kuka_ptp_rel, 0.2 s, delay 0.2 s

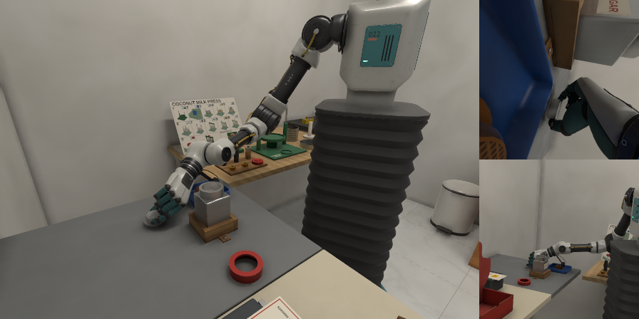R joints 3 29 81 38 -21 -78, 532 -471 23, 61 -57 -56, 68 73 0, 23, tips 15 19 124, 15 71 125, 6 44 70, -10 40 62, -21 40 56. Torso joints 405. Camera 916 -34 387, -84 -41 -35, -44 90 1

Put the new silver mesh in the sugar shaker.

PTP_REL {A1 -2.51, A2 2.28, A3 7.82, A4 -4.57, A5 -4.26, A6 7.77}
GRIP(7.6)
SET_middle({middle_x 0.0, middle_y 0.0, middle_z -1.5})
SET_ring({ring_x 0.0, ring_y 0.5, ring_z -1.3})
SET_little({little_x -0.1, little_y 0.7, little_z -1.0})
